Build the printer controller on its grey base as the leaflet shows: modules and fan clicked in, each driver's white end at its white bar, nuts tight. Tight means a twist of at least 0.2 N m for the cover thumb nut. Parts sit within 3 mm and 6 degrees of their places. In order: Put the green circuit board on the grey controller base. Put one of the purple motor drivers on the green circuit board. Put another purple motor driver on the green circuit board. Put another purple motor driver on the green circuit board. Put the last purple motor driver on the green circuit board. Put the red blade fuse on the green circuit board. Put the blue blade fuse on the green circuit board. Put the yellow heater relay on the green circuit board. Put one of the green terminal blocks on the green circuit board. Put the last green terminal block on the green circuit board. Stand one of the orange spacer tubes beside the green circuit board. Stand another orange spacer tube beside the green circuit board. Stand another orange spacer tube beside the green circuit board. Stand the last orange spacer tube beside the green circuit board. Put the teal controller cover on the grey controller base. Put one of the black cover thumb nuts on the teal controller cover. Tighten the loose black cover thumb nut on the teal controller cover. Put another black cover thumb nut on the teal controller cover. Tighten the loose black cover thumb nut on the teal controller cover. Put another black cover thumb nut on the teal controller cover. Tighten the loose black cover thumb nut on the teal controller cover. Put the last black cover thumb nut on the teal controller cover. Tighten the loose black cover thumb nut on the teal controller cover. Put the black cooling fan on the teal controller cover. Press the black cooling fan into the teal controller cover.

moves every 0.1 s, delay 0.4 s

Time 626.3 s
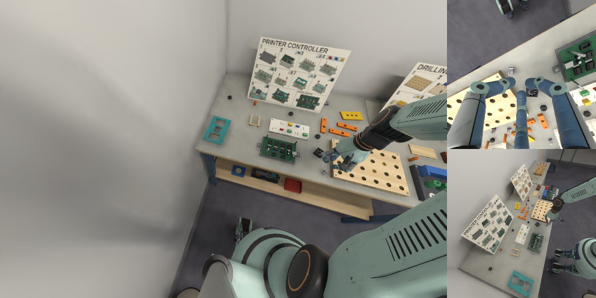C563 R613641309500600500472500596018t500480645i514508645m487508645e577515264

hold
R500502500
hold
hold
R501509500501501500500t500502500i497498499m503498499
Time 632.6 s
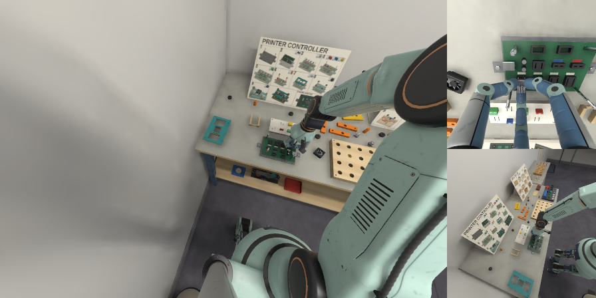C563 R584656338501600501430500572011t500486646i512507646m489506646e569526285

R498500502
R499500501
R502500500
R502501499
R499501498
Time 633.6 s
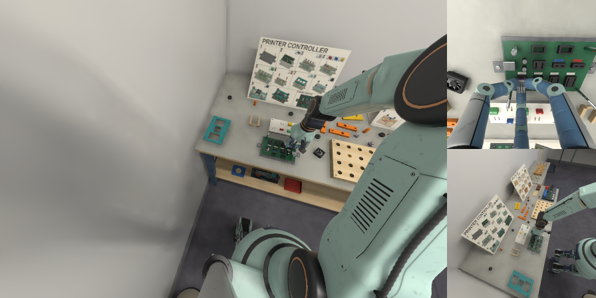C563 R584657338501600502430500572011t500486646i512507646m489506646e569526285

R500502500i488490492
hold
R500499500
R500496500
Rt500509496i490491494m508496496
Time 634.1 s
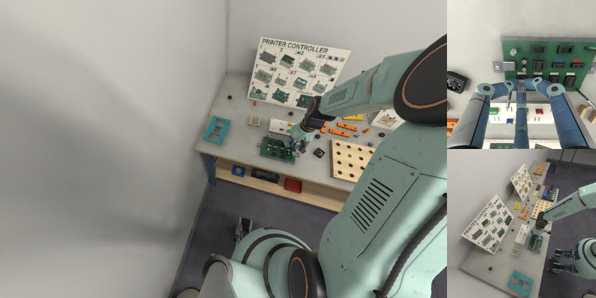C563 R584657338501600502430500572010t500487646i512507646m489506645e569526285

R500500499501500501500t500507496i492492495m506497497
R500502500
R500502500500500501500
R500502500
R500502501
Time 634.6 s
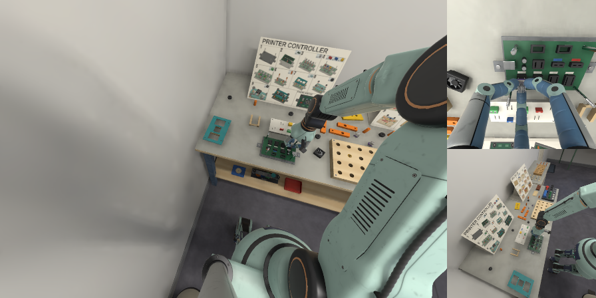C563 R584656338501600502430499571010t500487646i512507646m489506646e569526284

R499501501
R498501500
R500501500t501509496i490493494m507496497
R503501500m506496497
R501501501t501509496i489492493m507495496
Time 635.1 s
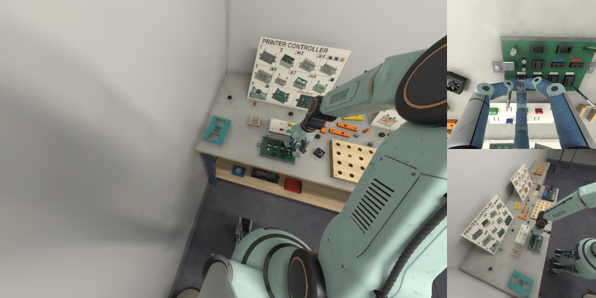C563 R584657338500600502430498571011t500486646i512506646m489506646e569526285

R498501502t501510496i488491493m509494495
R500501501t501511495i488491492m510494494
R503500500t501509496i490492494m508496496
R501500499t501508496i492493495m505497497
R499501498t501508496
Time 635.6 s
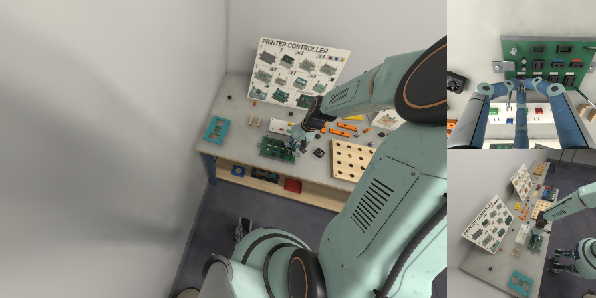C563 R584657338500600502430498571011t500486646i512506646m489506646e569526285

R499502499t501508496
Rt501508496
R500501500
hold
hold
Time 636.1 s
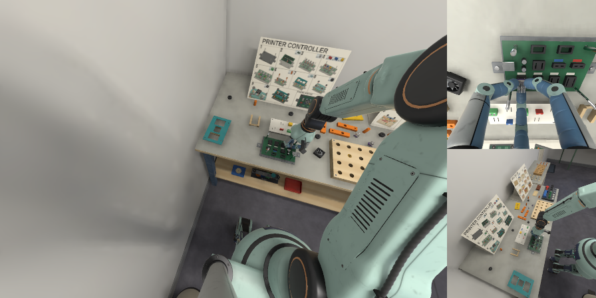C563 R584657338500600502430498571011t500486646i512507646m489506646e569526285

R500502500t501509495i490491493m507495496
R500505500t501511494i487490491m511493494
R500506500t501512494i486489491
R500507500t501512494i485489491m512493493
R500509500t501514493i483488489m514492492
R500510499t501515492i481486487m515491491
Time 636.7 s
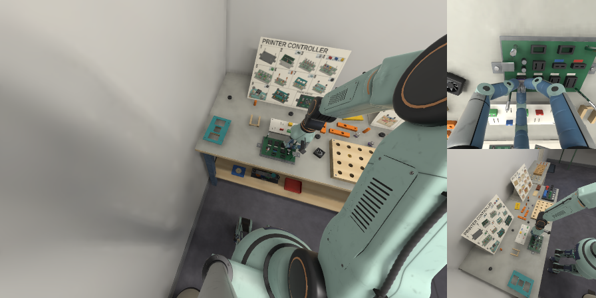C563 R584658338500600502430498571011t500487646i512507646m489506646e569527285

Rt500516492i480488487m518490488
hold
R499506499
R499502499
R499500499
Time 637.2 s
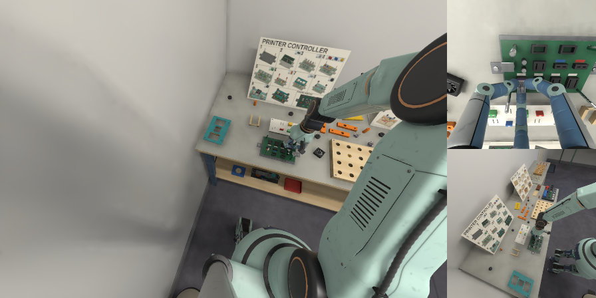C563 R585659339500600503430498571009t500487645i512507646m490505645e570527287

R499498499
hold
hold
hold
Rt500508496i490493494m509494494
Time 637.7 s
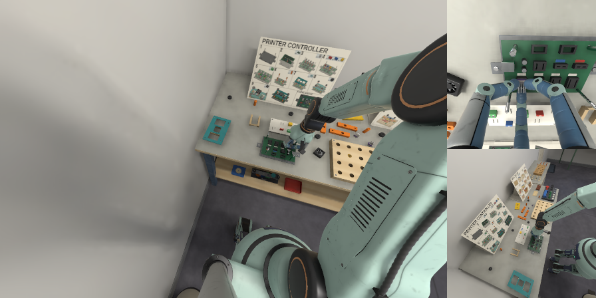C563 R584658338500600502430498571009t500487645i511507646m491505645e569527286

R500501499t500501500i499500500m501500500
Rt500498500i502501500m498501500
Rt500496500i503502500m497502500
Rt500496499i503502499m497501499
hold
R500498500i502501500
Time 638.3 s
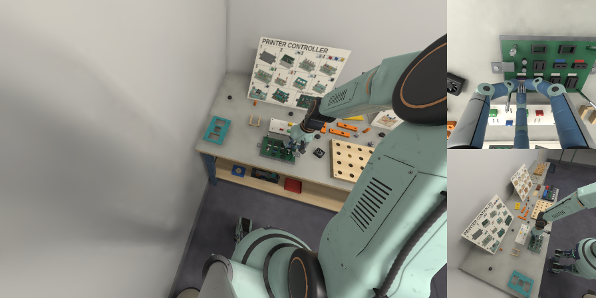C563 R584658338500600502430498571010t500487646i512508646m489506645e570527286

R500487500t500499501i502500501m498501501
R500474500t500499501m498502501
R500462500500501500500t500499501
R502457499500506500500t500499500i501500500m498501501
R506461496500522500500t500499500
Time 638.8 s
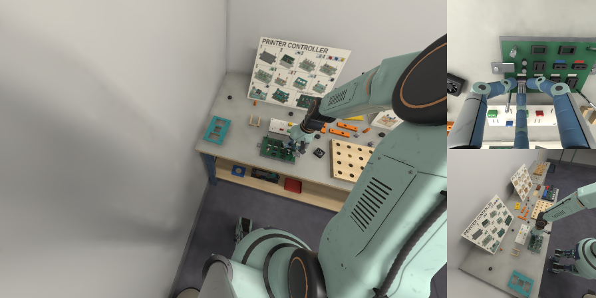C563 R584658338500600502430498571019t500482645i515510645m486508645e570527286

R510469493499538500500
R513479491499545501500
R515486490499546501500
R517491489499547501500
R518495489499547500500
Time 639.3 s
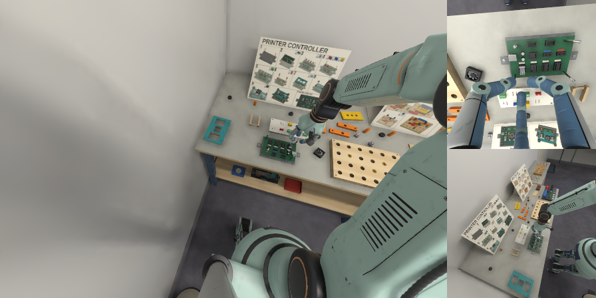C563 R586639337500600503442498581023t500481646i517510646m484509646e567518274

R519498488499547500500
R519499487499547501500
R520500486500547501500
R520501486500546500500
R518505488499540500500
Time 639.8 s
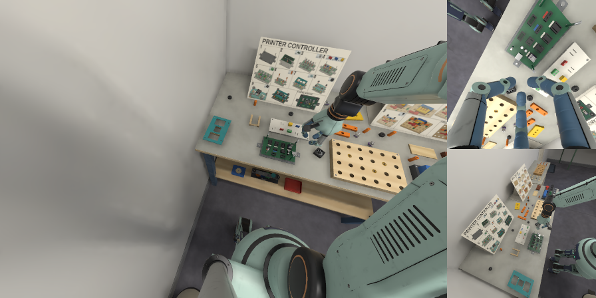C563 R594632332501600501525499597023t500480646i517510646m483509646e568515268

R515507490499532500500
R509506495500518500500
hold
hold
hold
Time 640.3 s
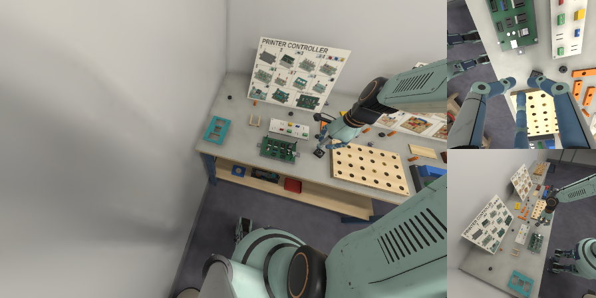C563 R604632324500600500589500546023t500480646i517510646m483509646e571514266

R500500500500500500500
hold
B502497500
B505493500
B508488500
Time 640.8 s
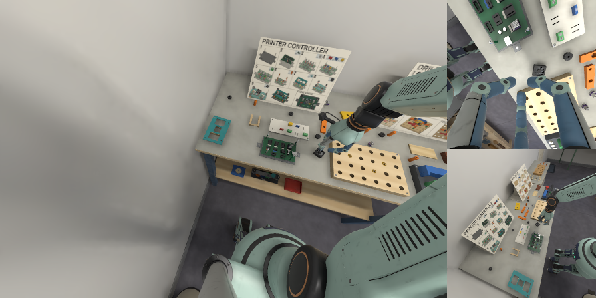C563 R606634323500600500595500531023t500480646i517510646m483509646e573515266

B511483500
R501500500 B515479499
B518475499
B520471500
B522469500
B524466499
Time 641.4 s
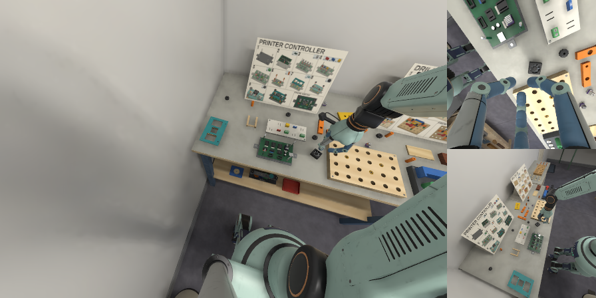C563 R606633323500600500595500531023t500480646i517510646m483509646e573515266

B525464499
B525464500
B525463500
B525464499
B525464499
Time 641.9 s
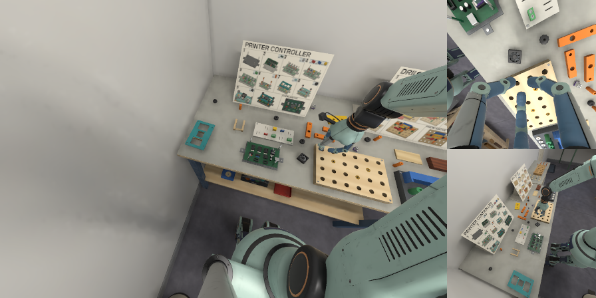C563 R606633323500600500595500531023t500480646i517510646m483509646e573514266

B524466500
B522468500
B520471500
B518475499
B515479499
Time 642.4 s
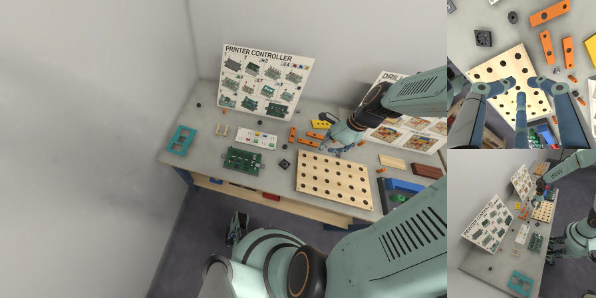C563 R606633323500600500595500531023t500480646i517510646m483509646e573515266

B512482500
B509487500
B505493500
hold
hold
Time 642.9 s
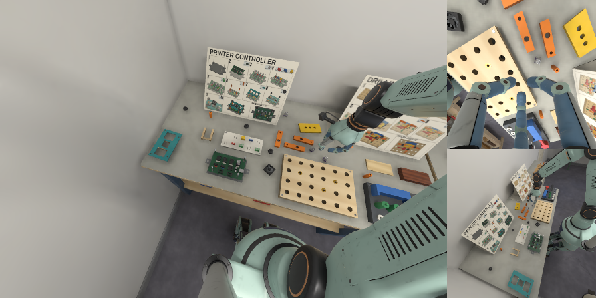C563 R606634323500600500595500531023t500480646i517510646m483509646e572515266

hold
hold
hold
R505491499
R512485498
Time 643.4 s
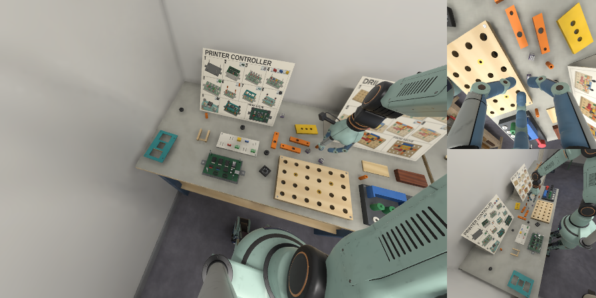C563 R606633323500600500595500531023t500480646i517510646m483509646e573515266

R525501496
R534525495500499500500
R527541497
R512545498
R503538498
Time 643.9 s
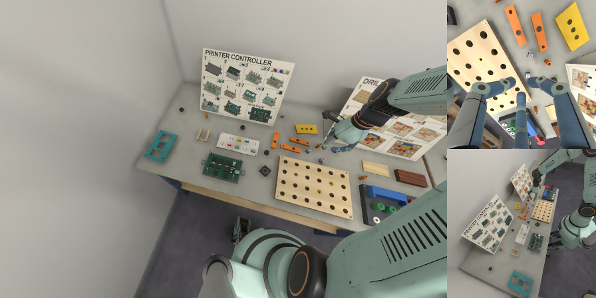C563 R609630322500600500595500531023t500480646i517510646m483509646e573514264

R500528499
R500515500
R500505500500500500500
hold
hold
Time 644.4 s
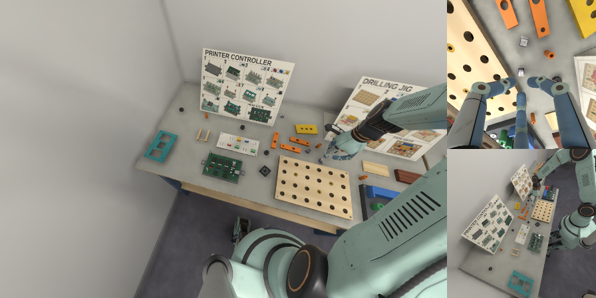C563 R619649320500600500595500532023t500480646i517510646m483509646e583522274

hold
hold
R499500500
hold
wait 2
R500502501500481500500
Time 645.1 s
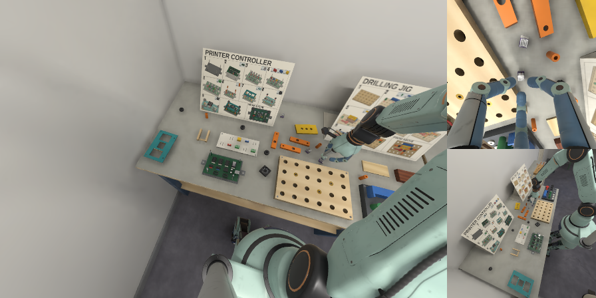C563 R619652321500600500595500532023t500480646i517510646m483509646e584524276

R500504501500463500500
R500504500500456500500
R500504500500455500500
R499504500500455500500
R499503500500455500500
R500503500500455500500
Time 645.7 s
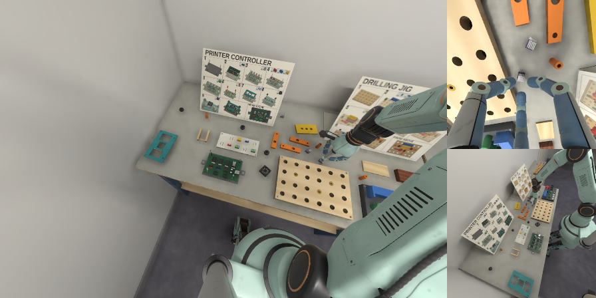C563 R619653321500600500583500556023t500480646i517510646m483509646e584525276

R500503500501456500500
R500503500501456500500
R500503500500455499500
R500503500500456499500
R500504500500458500500
